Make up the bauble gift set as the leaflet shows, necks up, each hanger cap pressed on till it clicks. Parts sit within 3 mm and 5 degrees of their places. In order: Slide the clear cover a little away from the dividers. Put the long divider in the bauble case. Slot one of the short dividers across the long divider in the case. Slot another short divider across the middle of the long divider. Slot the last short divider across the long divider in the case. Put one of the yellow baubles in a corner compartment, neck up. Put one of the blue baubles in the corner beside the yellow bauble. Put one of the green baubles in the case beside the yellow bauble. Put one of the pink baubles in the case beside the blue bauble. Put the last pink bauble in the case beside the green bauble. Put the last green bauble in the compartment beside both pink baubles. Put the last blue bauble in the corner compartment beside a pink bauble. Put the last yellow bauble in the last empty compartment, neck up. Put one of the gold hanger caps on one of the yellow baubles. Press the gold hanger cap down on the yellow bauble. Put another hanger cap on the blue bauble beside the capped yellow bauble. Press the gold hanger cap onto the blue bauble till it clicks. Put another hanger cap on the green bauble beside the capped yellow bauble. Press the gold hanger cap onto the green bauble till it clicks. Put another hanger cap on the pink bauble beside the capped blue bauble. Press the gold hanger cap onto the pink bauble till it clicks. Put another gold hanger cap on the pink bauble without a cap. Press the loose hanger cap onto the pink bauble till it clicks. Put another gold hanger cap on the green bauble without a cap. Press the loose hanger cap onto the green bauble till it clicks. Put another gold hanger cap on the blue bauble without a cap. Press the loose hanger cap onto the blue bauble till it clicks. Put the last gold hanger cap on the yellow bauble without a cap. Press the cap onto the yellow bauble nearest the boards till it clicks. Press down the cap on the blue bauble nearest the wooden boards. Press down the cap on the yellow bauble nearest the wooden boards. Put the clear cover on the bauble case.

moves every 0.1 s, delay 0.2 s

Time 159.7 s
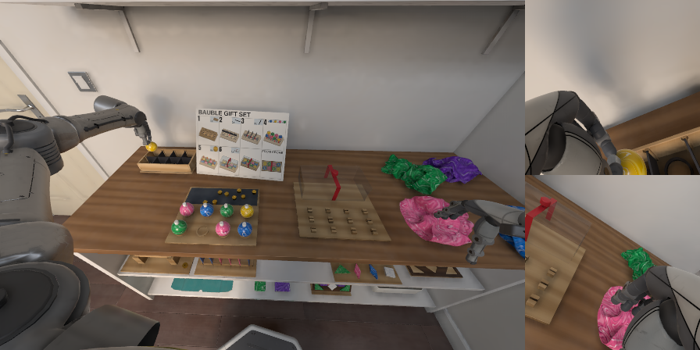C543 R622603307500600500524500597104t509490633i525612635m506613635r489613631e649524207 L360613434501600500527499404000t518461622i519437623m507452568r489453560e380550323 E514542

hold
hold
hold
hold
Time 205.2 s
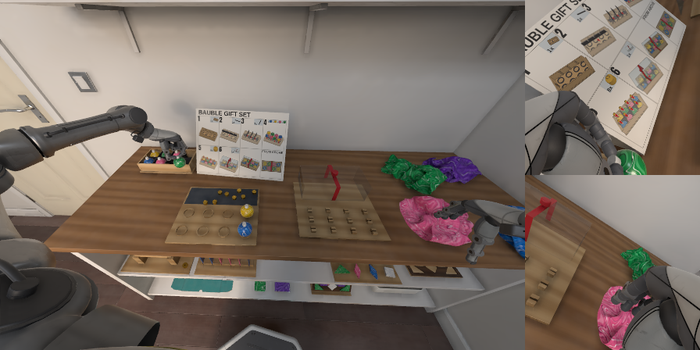C543 R622603308500600500524500597104t509490633i525612635m506613635r489613631e649524207 L404614405501600499428500431001t518461622i519437623m507451568r489454560e365550306 E514542

L476505522501487501500
L487507513501491501500
L494505505
hold
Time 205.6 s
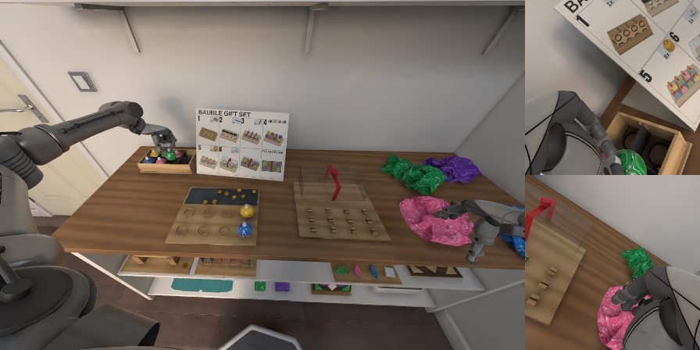C543 R622603307500600500524500597104t509490633i525612635m506613635r489613631e649524207 L390615418502600499445500416001t518461622i519437623m507451568r489454560e370553312 E514542

hold
hold
hold
L500506499501499499500
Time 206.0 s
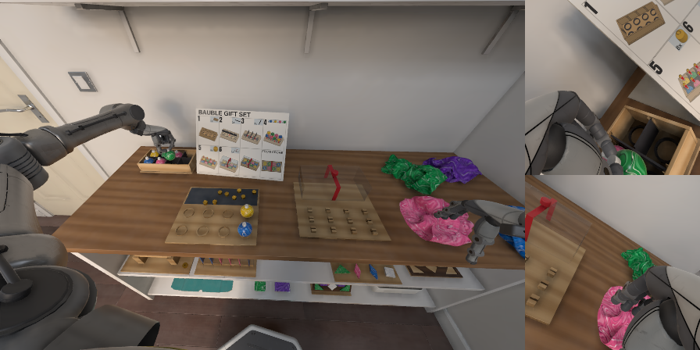C543 R622603307500600500524500597104t509490633i525612635m506613635r489613631e649524207 L388616420501600500448500414001t518461622i519437623m507451568r489454560e371554313 E514542

L499513499501499497500
L500521499501500497500
L500525499
L500522499
